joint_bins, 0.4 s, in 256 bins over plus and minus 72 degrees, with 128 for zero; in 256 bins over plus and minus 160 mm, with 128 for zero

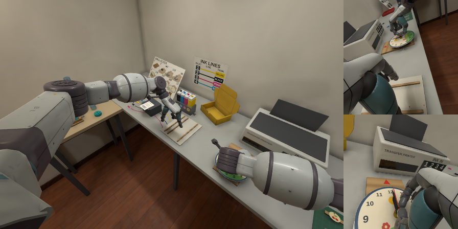R joints 81 37 -100 114 24 -100 137, 623 -123 53, 22 4 -97, 63 -77 11, 0, tips 24 47 133, 29 68 135, 9 55 79. L joints 88 45 -90 68 123 -70 -78, 731 278 102, -13 0 -99, 2 100 0, 76, tips 21 7 153, 21 -123 155, 9 -55 93. Torso joints 533. Base. Camera 149 33 718, 69 29 -66, 39 -92 0

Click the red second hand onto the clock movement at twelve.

126 126 130 126 130 123 132 0 128 128 128 128 128 128 128 128 128 128 128 128 128 128 128 128 162 128 128 128 128 128 128 128 128 128 128 128 128 128
